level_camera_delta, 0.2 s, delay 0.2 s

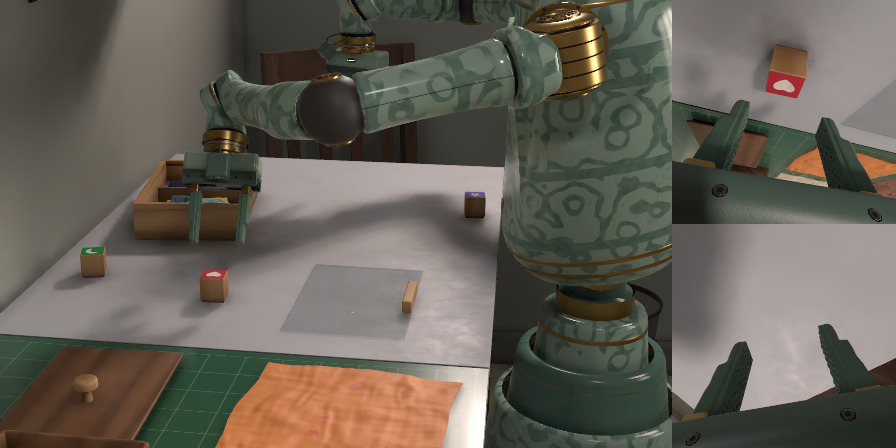R 37 502 2054, -1 100 0, -87 0 49, 58. L -177 557 1541, -7 84 -54, 99 1 -11, 58. Base. Camera 650, 0 33 94, 100 0 0

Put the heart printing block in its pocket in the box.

R500500499500500500500 L496475472560500495500 B500500500
